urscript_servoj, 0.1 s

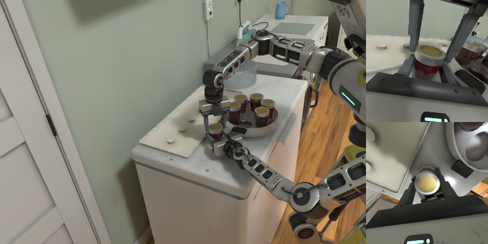R joints 103 49 -110 95 -82 79 123, 475 -256 934, 0 0 -100, -98 -18 0, 59. L joints 48 -3 -78 65 -20 3 -114, 477 -261 897, 37 -93 -9, -93 -37 0, 59. Torso joints 403. Base. Camera 566 759 1619, 3 -84 -54, -99 3 -10
servoj([1.7935, 0.8627, -1.9234, 1.6558, -1.4393, 1.3737, 2.1448]) # right
rq_move(118) # right
servoj([0.8307, -0.0573, -1.3539, 1.1357, -0.3494, 0.0449, -1.9961]) # left
rq_move(118) # left
set_torso([0.403])
set_base([0.000, 0.000, 0.0000])

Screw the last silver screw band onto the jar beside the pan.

servoj([1.8013, 0.8603, -1.9368, 1.6574, -1.4368, 1.3657, 2.6089]) # right
rq_move(144) # right
servoj([0.8358, -0.0558, -1.3600, 1.1392, -0.3463, 0.0383, -1.9919]) # left
rq_move(146) # left
set_base([0.000, 0.000, 0.0002])
